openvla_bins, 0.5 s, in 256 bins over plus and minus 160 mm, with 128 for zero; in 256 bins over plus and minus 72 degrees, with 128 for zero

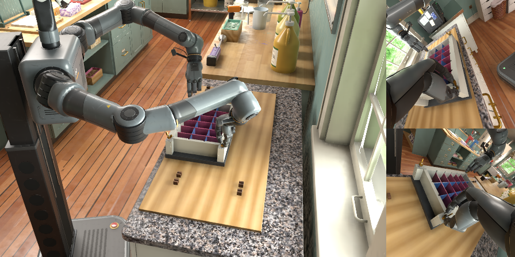R 110 44 1320, -1 84 55, -36 -51 78, 3, tips 17 32 123, 25 60 125, 6 44 75, -13 40 67. L -7 -154 1620, 1 83 56, -7 -56 83, 6, tips 21 -31 124, 25 -64 125, 6 -44 69, -13 -41 62. Base. Camera 874, 0 -84 -55

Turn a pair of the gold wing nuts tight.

129 129 127 127 179 162 8 128 128 128 128 128 128 128 128 128 128 128 128 128 128 128 128 128 128 0 128 129 128 128 127 128 128 128 126 128 127 126 128 128 128
